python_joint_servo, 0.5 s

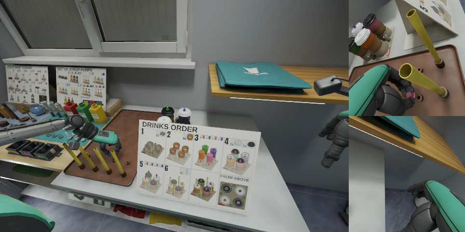R joints 55 67 -30 133 55 -108 70, 425 -284 295, 0 0 -100, 89 -46 0, 96, tips 15 -12 123, 21 106 124, 4 106 125, -13 107 122, -28 104 102. L joints 45 88 -63 96 114 -49 -61, 408 424 57, -6 10 -99, -58 81 12, 5, tips 15 -35 124, 24 -56 125, 6 -55 125, -10 -40 62, -21 -40 56. Torso joints 284. Base. Camera 123 24 554, 77 23 -59, 27 -96 -2
right.servo_j([0.960, 1.176, -0.522, 2.315, 0.964, -1.886, 1.228])
right.gripper.move(0.096)
right.move_thumb(0.015, -0.012, 0.123)
right.move_index(0.021, 0.106, 0.124)
right.move_middle(0.004, 0.106, 0.125)
right.move_ring(-0.013, 0.107, 0.122)
right.move_little(-0.028, 0.104, 0.102)
left.servo_j([0.790, 1.544, -1.091, 1.682, 1.994, -0.863, -1.073])
left.gripper.move(0.005)
left.move_thumb(0.015, -0.035, 0.124)
left.move_index(0.024, -0.056, 0.125)
left.move_middle(0.006, -0.055, 0.125)
left.move_ring(-0.010, -0.040, 0.062)
left.move_little(-0.021, -0.040, 0.056)
torso.move(0.284)
base.move(0.000, 0.000, 0.000)

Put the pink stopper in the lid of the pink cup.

right.servo_j([0.961, 1.177, -0.520, 2.316, 0.966, -1.886, 1.227])
left.servo_j([1.039, 1.305, -1.069, 1.562, 1.769, -1.033, -0.740])
left.gripper.move(0.000)
left.move_thumb(0.016, -0.041, 0.122)
left.move_index(0.023, -0.052, 0.124)
left.move_middle(0.006, -0.052, 0.124)
left.move_ring(-0.010, -0.041, 0.058)
left.move_little(-0.021, -0.041, 0.052)
